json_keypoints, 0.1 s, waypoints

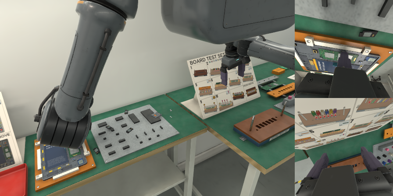R 238 -351 174, 1 -20 -98, -4 -98 20, 94. L 336 408 27, 0 29 -96, -100 1 0, 0. Base. Camera -362 405 587, 78 -38 -49, -46 -89 -6
{"right": {"points": [237.6, -326.0, 292.0, 240.7, -294.8, 162.9, 236.1, -406.3, 186.1]}, "left": {"points": [335.2, 372.9, 141.3, 325.7, 408.2, 26.6, 345.7, 408.1, 26.6]}, "base": [0.0, 0.0, 0.000]}

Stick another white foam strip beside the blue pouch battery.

{"right": {"points": [237.6, -326.6, 292.8, 241.1, -295.0, 163.8, 235.7, -406.6, 186.7]}, "left": {"points": [335.1, 372.8, 141.0, 325.5, 407.9, 26.2, 345.8, 407.9, 26.3]}, "base": [0.7, 0.0, 0.000]}
